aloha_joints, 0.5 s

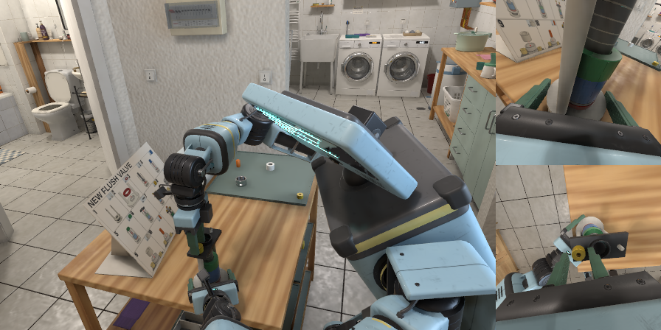R joints 148 6 -101 77 -63 88 76, 515 20 1008, 0 1 -100, -13 -99 -1, 36. L joints 115 38 -111 110 -52 -5 -51, 507 -22 842, 29 -90 -32, -95 -31 1, 99. Torso joints 339. Base. Camera 327 641 1553, 7 -88 -47, -100 -5 -6
[2.004, 0.662, -1.933, 1.926, -0.903, -0.080, -0.889, 0.90, 2.580, 0.103, -1.767, 1.350, -1.092, 1.535, 1.323, 0.32, 0.339, 0.000, 0.000, 0.000]

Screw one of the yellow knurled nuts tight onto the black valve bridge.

[2.003, 0.657, -1.941, 1.920, -0.904, -0.078, -0.891, 0.80, 2.492, 0.115, -1.642, 1.349, -1.203, 1.622, 0.327, 0.32, 0.339, 0.000, 0.000, 0.000]
